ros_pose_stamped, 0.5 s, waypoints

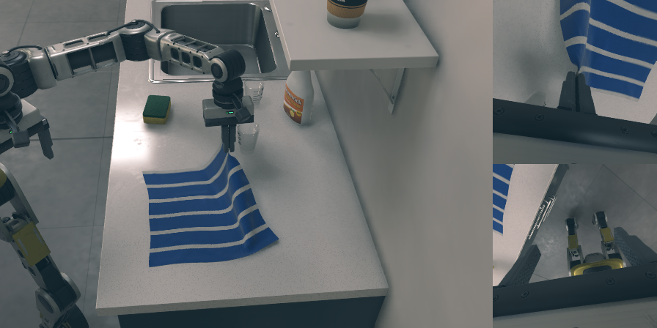R 339 41 1182, 0 0 -100, 0 -100 0, 110. L 488 469 1038, 11 -9 -99, -65 -76 -1, 2. Camera 1107 -290 1915, -43 58 -69, 78 63 4
right_pose: {position: {x: 0.3391, y: 0.0408, z: 1.1822}, orientation: {x: -1.000, y: 0.000, z: 0.001, w: 0.000}}
right_gripper: {position: 0.1100}
left_pose: {position: {x: 0.4877, y: 0.4693, z: 1.0375}, orientation: {x: 0.935, y: -0.347, z: 0.068, w: 0.021}}
left_gripper: {position: 0.0022}

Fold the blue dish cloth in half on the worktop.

right_pose: {position: {x: 0.3390, y: 0.0408, z: 1.1820}, orientation: {x: -1.000, y: 0.000, z: 0.000, w: 0.000}}
left_pose: {position: {x: 0.4233, y: 0.4087, z: 1.0512}, orientation: {x: 0.928, y: -0.371, z: 0.037, w: 0.012}}
left_gripper: {position: 0.0000}
